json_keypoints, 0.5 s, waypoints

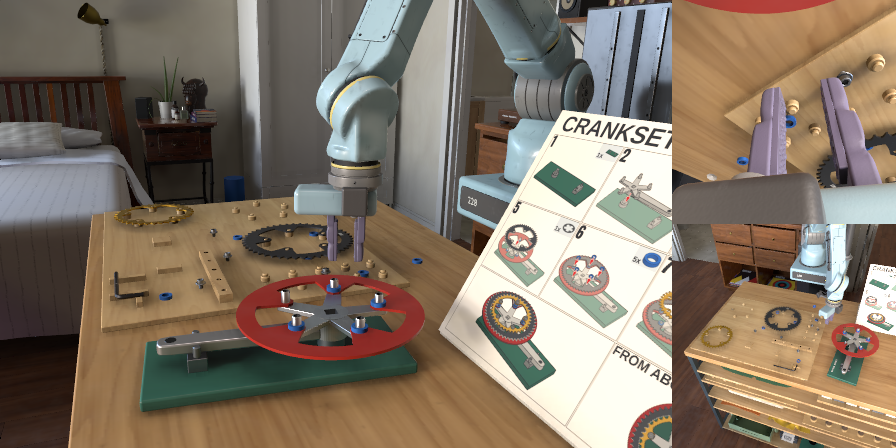R 544 209 905, 1 1 -100, 91 -40 0, 22. Base. Camera 822 866 1156, -34 -89 -29, -93 35 1
{"arm": {"points": [543.5, 207.9, 1024.5, 525.2, 217.9, 904.5, 563.7, 200.8, 904.6]}, "base": [0.0, 0.0, 0.000]}

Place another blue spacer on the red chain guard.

{"arm": {"points": [509.9, 166.3, 1006.1, 505.3, 186.3, 886.0, 518.2, 146.2, 886.2]}, "base": [0.1, 0.5, 0.000]}
